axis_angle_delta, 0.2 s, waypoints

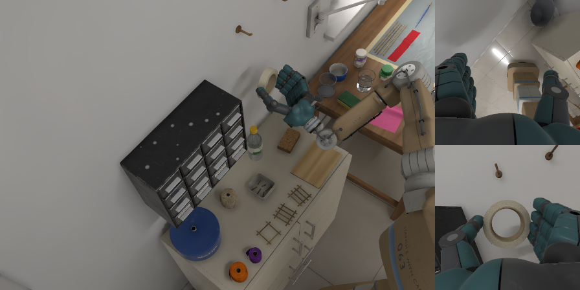R 348 -706 479, 58 -72 38, -65 -69 -32, 103, tips 0 -66 181, 43 63 184, 14 63 184, -14 63 184, -43 63 184. L 653 241 276, 0 0 -100, 0 -100 0, 156, tips 0 97 180, 43 -93 183, 14 -93 183, -14 -93 183, -43 -93 183. Camera 487 267 1653, 6 -54 -84, -99 9 -12

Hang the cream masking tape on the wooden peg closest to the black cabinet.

right position: 0.6 -0.6 4.5; rotation: -0.14 -0.75 -0.65 9.9; gripper: 8.8; thumb: 0.0 1.7 0.0; index: 0.0 -0.7 0.0; middle: 0.0 -0.7 0.0; ring: 0.0 -0.8 0.0; little: 0.0 -0.8 0.0
left position: 0.0 0.0 0.0; rotation: -0.91 -0.42 0.02 0.1
